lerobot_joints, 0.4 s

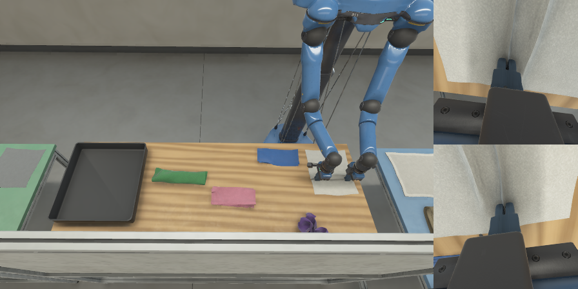R joints -14 27 60 0 -86 -76, 577 -90 13, 1 0 -100, 100 1 1, 2. L joints -15 27 60 0 -86 -75, 576 87 13, 1 0 -100, -100 0 -1, 2. Torso joints 786. Base. Camera 1162 -681 1278, -54 0 -84, -1 100 1
{"right_j1.pos": -14.3, "right_j2.pos": 26.8, "right_j3.pos": 59.7, "right_j4.pos": -0.2, "right_j5.pos": -85.9, "right_j6.pos": -76.1, "right_grip.pos": 2, "left_j1.pos": -14.6, "left_j2.pos": 26.9, "left_j3.pos": 59.5, "left_j4.pos": -0.3, "left_j5.pos": -86.1, "left_j6.pos": -75.3, "left_grip.pos": 2, "t1.pos": 786.1, "forward.pos": 0.0, "left.pos": 0.0, "turn_left.pos": 0.0}

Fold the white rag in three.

{"right_j1.pos": -15.1, "right_j2.pos": 20.7, "right_j3.pos": 71.8, "right_j4.pos": -1.1, "right_j5.pos": -88.7, "right_j6.pos": -75.2, "right_grip.pos": 1, "left_j1.pos": -15.5, "left_j2.pos": 20.8, "left_j3.pos": 71.7, "left_j4.pos": -1.3, "left_j5.pos": -88.6, "left_j6.pos": -74.1, "left_grip.pos": 0, "t1.pos": 785.9, "forward.pos": -0.1, "left.pos": 0.2, "turn_left.pos": 0.0}
